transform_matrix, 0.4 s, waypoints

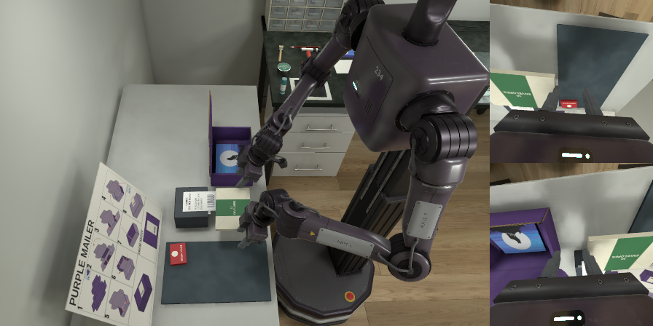R 423 -68 114, 38 -6 -92, 14 99 -1, 43. L 451 146 115, 37 -3 -93, 12 99 1, 43. Base. Camera 589 653 1157, -15 -60 -79, -98 17 5
right matrix: -0.916 0.141 0.377 0.423 0.125 0.990 -0.065 -0.068 -0.382 -0.012 -0.924 0.114; gripper: 0.043
left matrix: -0.920 0.120 0.374 0.451 0.116 0.993 -0.032 0.146 -0.375 0.014 -0.927 0.115; gripper: 0.043
base: 0.000 0.000 0.000

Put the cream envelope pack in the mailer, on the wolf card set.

right matrix: -0.921 0.139 0.364 0.411 0.128 0.990 -0.056 -0.158 -0.368 -0.005 -0.930 0.116; gripper: 0.045
left matrix: -0.921 0.128 0.367 0.439 0.120 0.992 -0.044 0.046 -0.370 0.004 -0.929 0.115; gripper: 0.045
